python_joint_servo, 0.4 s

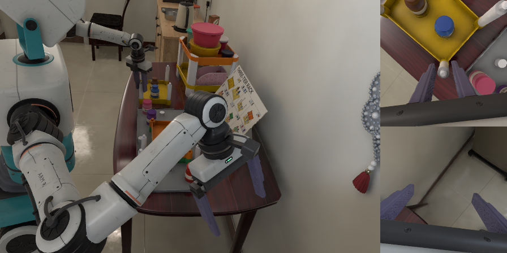R joints 122 85 -91 102 -102 105 -89, 427 -546 1110, 33 -26 -91, -94 -22 -27, 128. L joints 94 64 -103 86 -96 75 55, 524 441 870, 15 9 -98, 51 -86 0, 36. Torso joints 344. Base. Camera 94 -864 1626, 41 71 -58, 90 -42 12
right.servo_j([2.134, 1.477, -1.593, 1.779, -1.774, 1.830, -1.554])
right.gripper.move(0.128)
left.servo_j([1.635, 1.115, -1.795, 1.508, -1.677, 1.302, 0.952])
left.gripper.move(0.036)
torso.move(0.344)
base.move(0.000, 0.000, 0.000)

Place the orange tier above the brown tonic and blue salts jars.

left.servo_j([1.726, 1.121, -1.738, 1.522, -1.644, 1.442, 0.940])
left.gripper.move(0.024)
